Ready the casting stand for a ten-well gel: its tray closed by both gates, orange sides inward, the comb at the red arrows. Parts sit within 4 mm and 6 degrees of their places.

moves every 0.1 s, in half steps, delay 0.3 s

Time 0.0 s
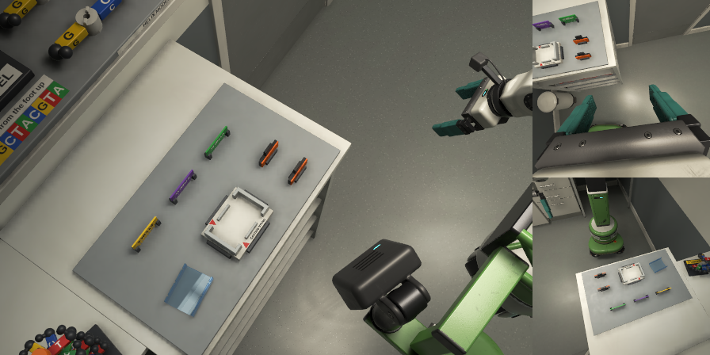C568 R597751385460587530557498582094e677749330

hold
B503501502
B510503508
B519507515
B527510521
B532511526
B534512528
B534512527
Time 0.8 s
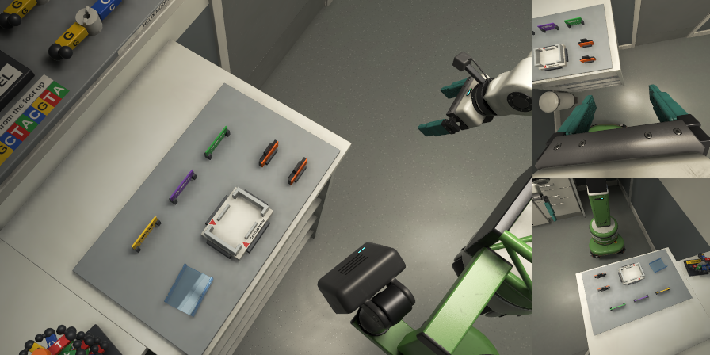C568 R587751385459586529554498584094e670749333

B531512525
B525509521
B517506514
B508503506
hold
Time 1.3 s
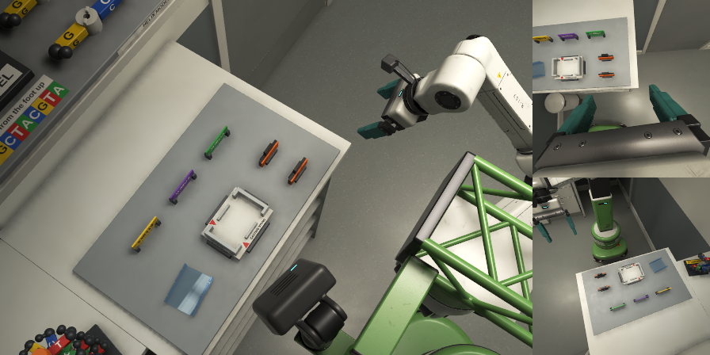C568 R554752384456587524545498589094e643749340

hold
hold
hold
hold
R490504493500496500500
R479512484499490502500
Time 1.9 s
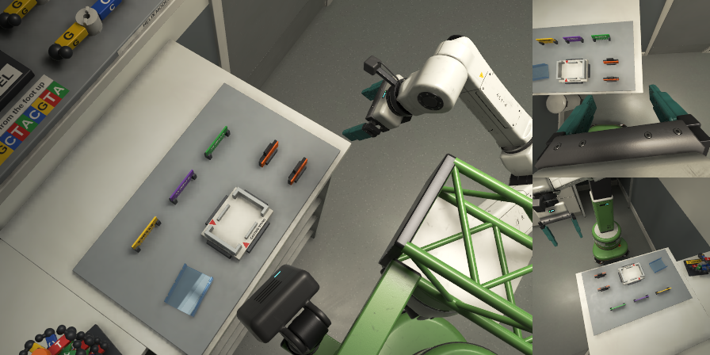C568 R549751383456587524544498590094e636749341

R460524469499482502500
R443534456499474504500
R428544447499466504500
R421550442498462503500
R418550437496460505500
R418550437498462506500
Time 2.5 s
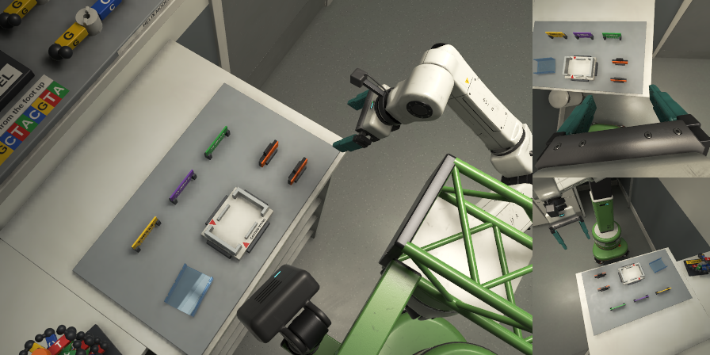C568 R541756377452586517533499595094e632753343

R418550437498462506500
R419550435496462505500
R420550436496462505500
R422550437498460506500e435540516
R422550437498460506500e432538516
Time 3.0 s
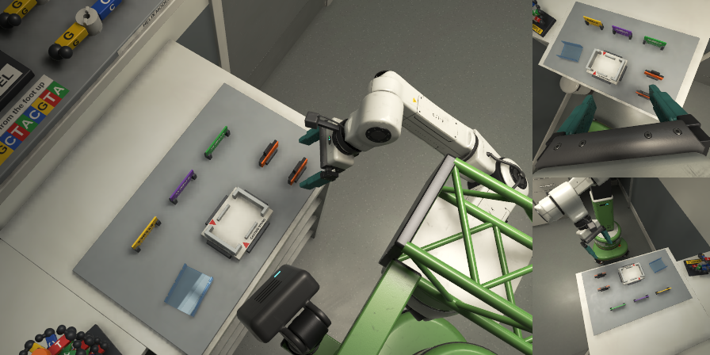C568 R519770361446584498498501600094e620764348

R420550436498462506500e429532516
R422550437499462504500e427526517
R422550437498462506500
R422550437496462505500
R424550439496462505500
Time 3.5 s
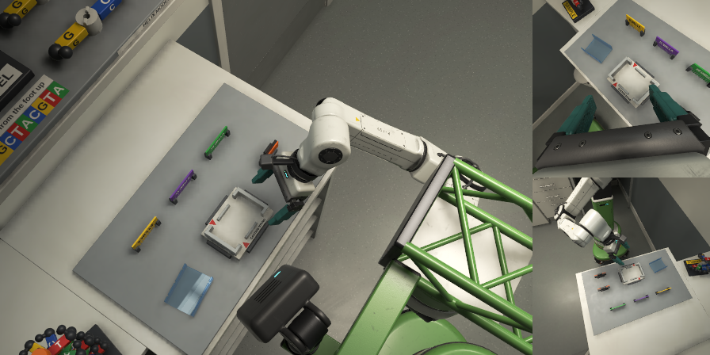C568 R500782346446581478466503594094e602774354

R424550439498462506500
R424550439498462506500e411516504
R424550439498462506500e406514501
R425550440499462504500e404508500
R432548445499466504500
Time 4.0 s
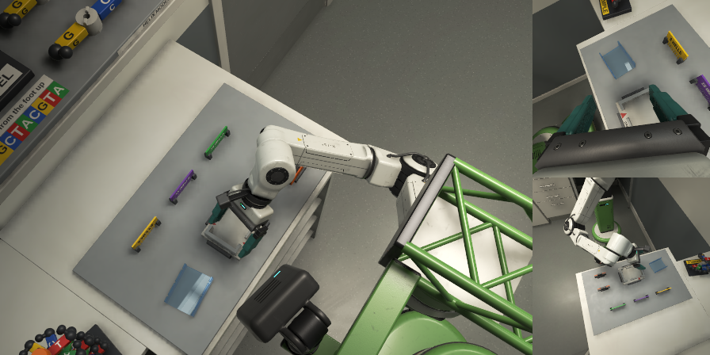C568 R479796330455578458435503576094e581779358

R441544449499472504500
R458536463499484504500
R476526476499492502500
R489512489
hold
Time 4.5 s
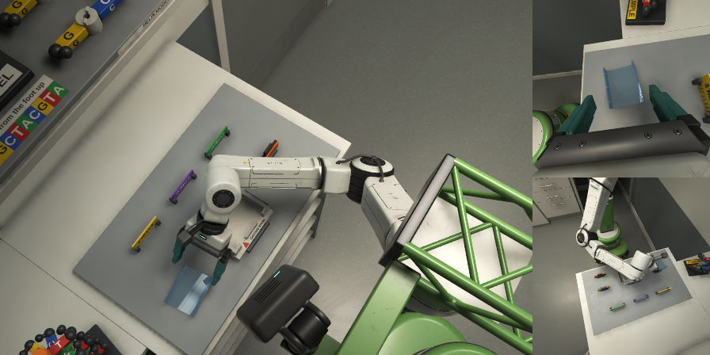C568 R458811313470576443412501547094e557780358

hold
hold
R503510492
R505522484500500503500
R501528483
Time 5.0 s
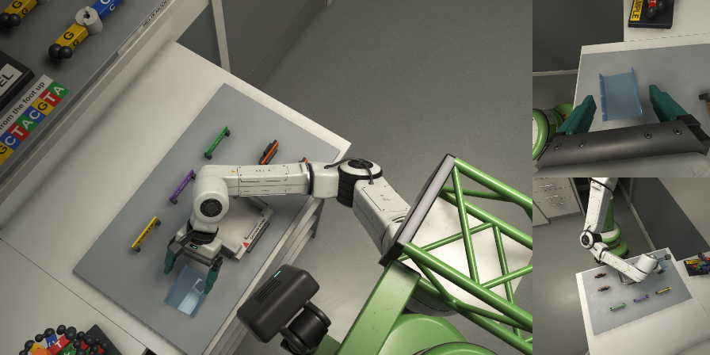C568 R455814310471576441410500544094e552781356

R495524486
R496516489
hold
hold
R502498501500500500475
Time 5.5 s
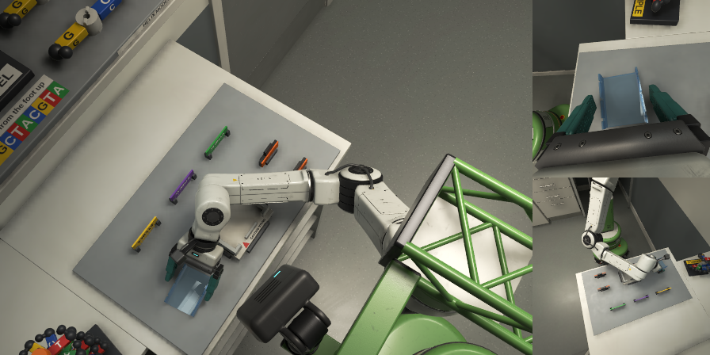C568 R455819306470575441410499544094e553784354

hold
R500500500
hold
hold
hold
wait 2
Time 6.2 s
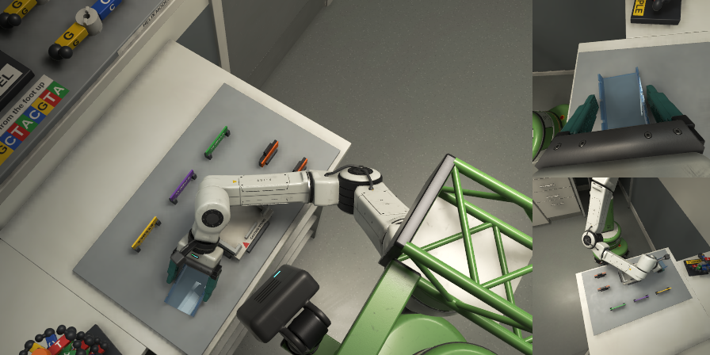C568 R455820306470575441410499544081e553784353

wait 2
R500486500
R502470501
R507456508
R511450516500502500500e506488515
R520452530500504500500
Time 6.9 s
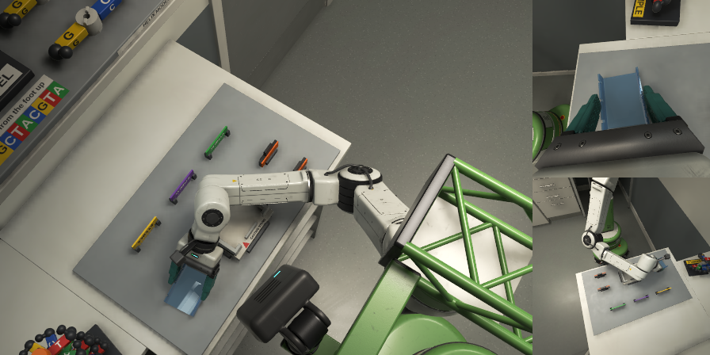C568 R455818306470575441410499544076e553784354

R530460543498504499500
R542474563498506499500
R551486577500506500500
R556494584500508500500
R558498585500508500500e566496500
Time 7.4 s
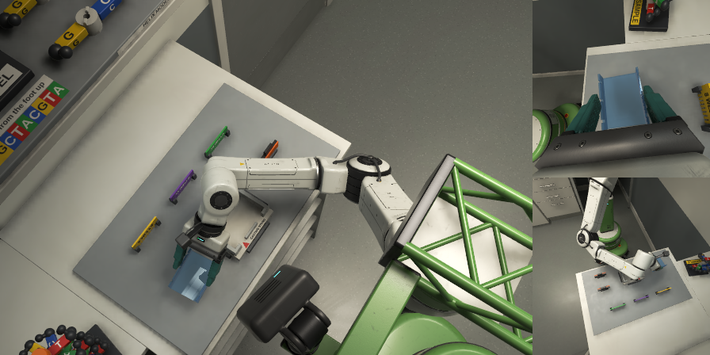C568 R460807314469575442412500547076e557780358

R558500585500508500500e561496496
R555500583500508500500e555494497
R548502572501506498500e546492500
R539504558501504498500
R528508539498504499500
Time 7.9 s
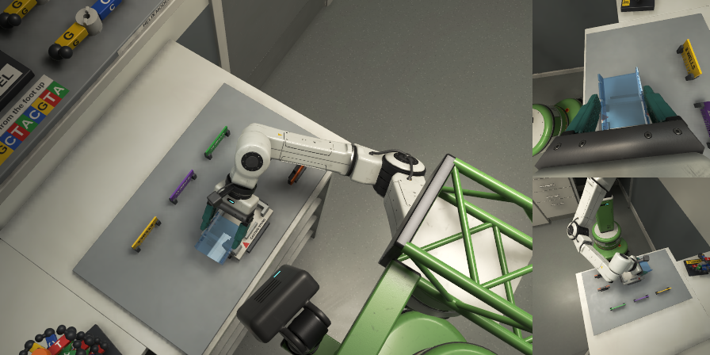C568 R475806336464575444415499553076e575779359

R516512525
R507508510
R502502504
hold
hold
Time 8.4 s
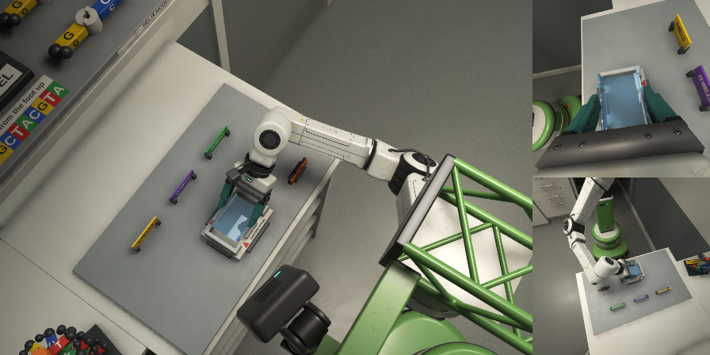C568 R483808347463575445417500556076e583778358

hold
hold
hold
R500498497
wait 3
R500500500
R498502499
R497504498503500500500
R498508499
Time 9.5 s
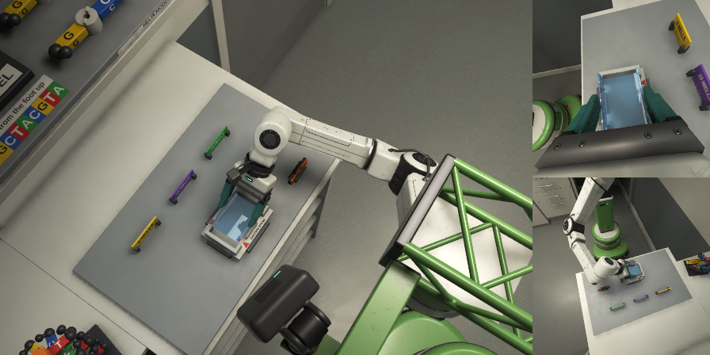C568 R483808347463575445417500556076e583778358

R500510500500500500500
R500510500
R500510500
R500512500
R500512500
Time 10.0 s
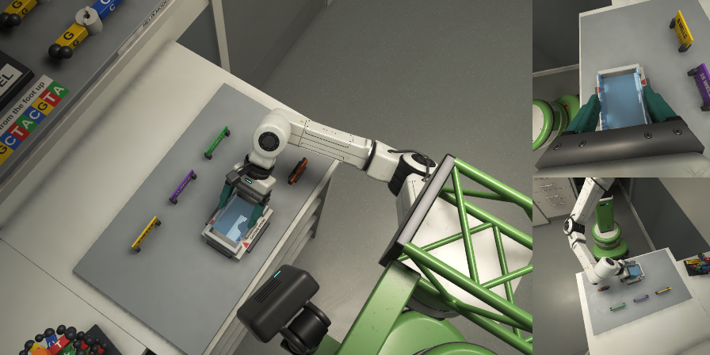C568 R483810347463575446417500556076e583778358

R501510498
R501510498
R500510500
R500510500
R500510500
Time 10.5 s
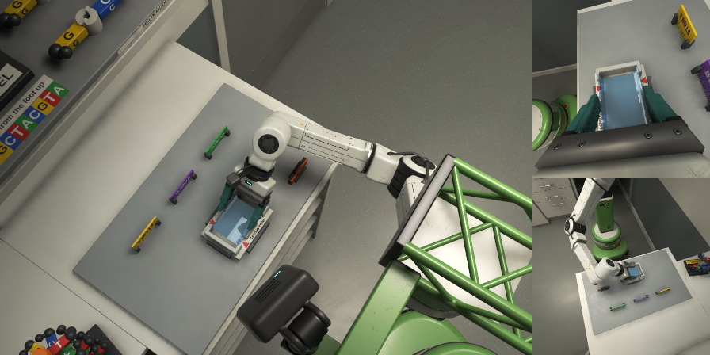C568 R483813347463575446417500556076e583779357

R500508500
hold
hold
R502500501501500498516
hold
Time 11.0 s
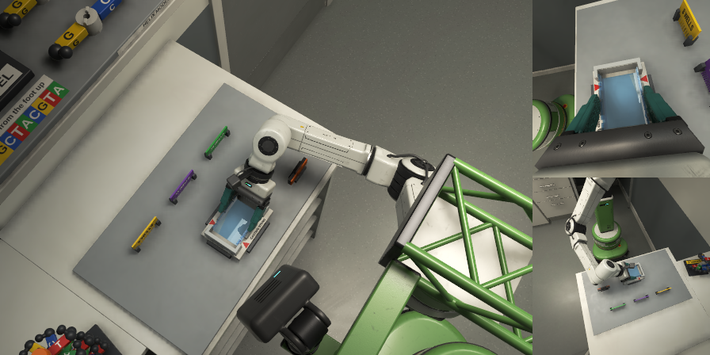C568 R482815347463575446417500556076e583780356

R500502500
R500502500500500500500
hold
hold
hold
hold
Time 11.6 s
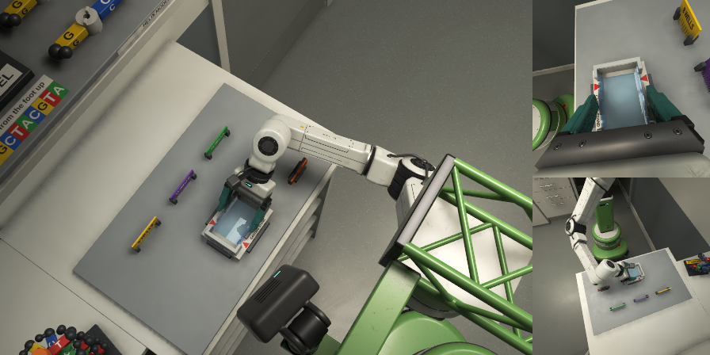C568 R483816347463576446417500556090e583780356

R500484500
R502468504500500500460
R510462520500500500460
R518466539500500500460
R527476566
R535484585499500502460
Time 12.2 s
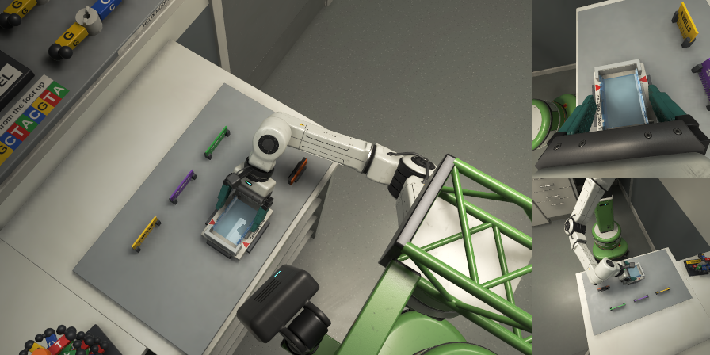C568 R483813348463576446417500556092e583779357

R541492597497500500460e511476516
R543496599500500500460
R541500600500500500464
R541500600
R541504597
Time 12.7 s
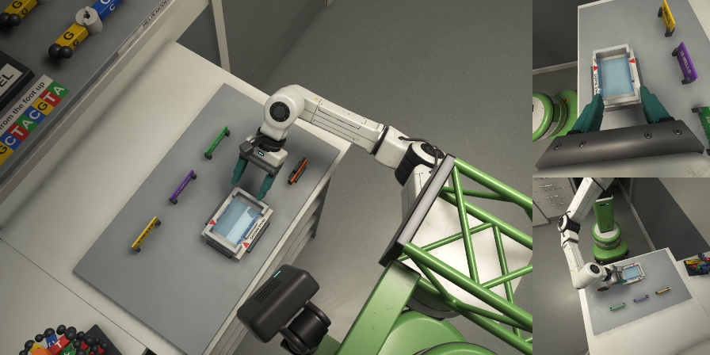C568 R489807363463575446417500556064e586772362

R537506589
R525512562
R511516531
R503512510
hold
